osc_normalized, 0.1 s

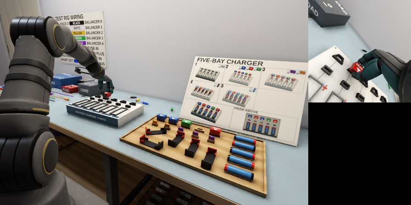R 544 287 891, 2 -1 -100, 100 5 2, 20, tips 12 23 104, 18 56 105, 3 56 105. Base. Camera -40 -338 1130, 82 48 -32, 51 -86 3

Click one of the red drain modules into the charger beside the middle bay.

[-0.001, 0.000, -0.019, 0.000, 0.000, 0.000, 0.88, 0.006, 0.031, -0.031, 0.000, -0.026, -0.013, 0.001, -0.007, -0.007, 0.000, 0.000, 0.000]
